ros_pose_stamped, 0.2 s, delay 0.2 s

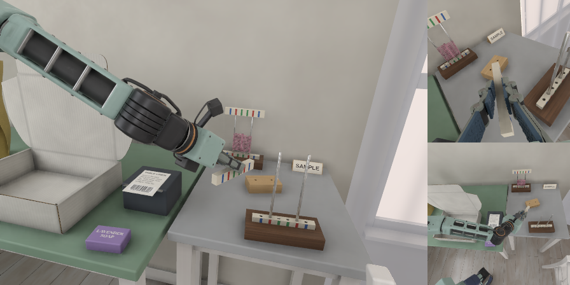R 649 125 139, 83 11 -54, 13 -99 0, 15. Camera 262 -271 389, 59 73 -34, 79 -62 5
pose: {position: {x: 0.6486, y: 0.1254, z: 0.1391}, orientation: {x: -0.876, y: -0.057, z: -0.478, w: 0.033}}
gripper: {position: 0.0153}

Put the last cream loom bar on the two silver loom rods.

pose: {position: {x: 0.6796, y: 0.0987, z: 0.1787}, orientation: {x: -0.874, y: 0.083, z: -0.478, w: -0.042}}
gripper: {position: 0.0080}
